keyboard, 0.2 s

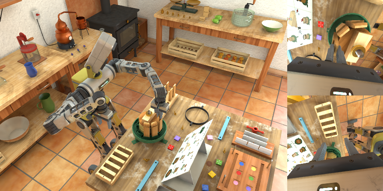R -257 1006 880, 0 100 0, -86 0 50, 58. L 74 1108 1031, 0 100 0, -86 0 51, 10. Base. Camera 1358, -2 67 75, 100 3 0

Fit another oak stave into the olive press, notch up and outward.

L> x10
